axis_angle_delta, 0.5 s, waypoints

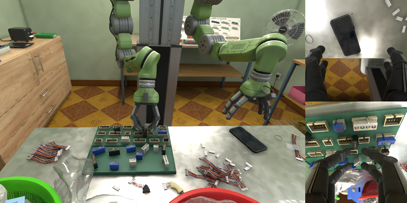R 490 -90 69, 41 -2 -91, 6 100 0, 20, tips 19 -18 147, 18 18 147, -18 18 146, -18 -18 146. L 467 302 117, 0 0 -100, 0 -100 0, 126, tips 18 74 147, 18 -74 147, -18 -74 147, -18 74 147. Base. Camera 998 -104 490, -85 6 -51, 5 100 4

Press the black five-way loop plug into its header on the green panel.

right position: 0.0 0.0 -2.0; rotation: 0.02 0.19 0.98 0.1; gripper: 1.6; thumb: 0.0 0.3 0.0; index: 0.0 -0.3 0.0; middle: 0.0 -0.2 0.0; ring: 0.0 0.2 0.0
left position: 0.0 0.0 0.0; rotation: 0.41 -0.91 0.06 0.1
base: -0.1 0.0 0.0
